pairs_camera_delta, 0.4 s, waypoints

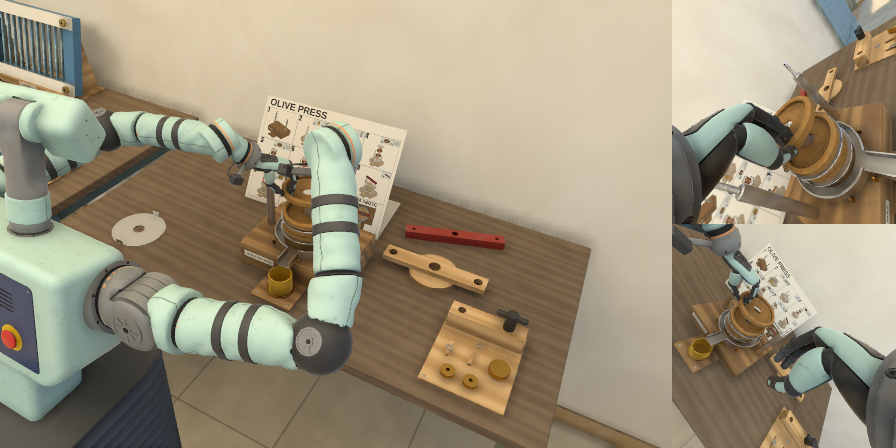R -5 -36 1007, -5 78 62, 22 -60 77, 19, tips 12 24 104, 20 56 105, 5 55 105. L -116 -74 1233, 17 72 68, -92 37 -16, 3, tips 13 -32 102, 19 -48 105, 4 -48 105. Base. Camera 1720, 5 -78 -62

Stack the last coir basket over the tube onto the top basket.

R: position x=-1 y=-1 z=+0 grip=+1 thumb thumb_x=+0 thumb_y=+0 thumb_z=+0 index index_x=+0 index_y=+0 index_z=-1 middle middle_x=-1 middle_y=+0 middle_z=+0 | L: position x=+2 y=+3 z=+6 rotation rx=+0.1 ry=-0.1 rz=-0.6 grip=-3 thumb thumb_x=+2 thumb_y=-17 thumb_z=-7 index index_x=-1 index_y=+10 index_z=-4 middle middle_x=+0 middle_y=+10 middle_z=-5 | base forward=+0 left=+0 turn_left=+0.0
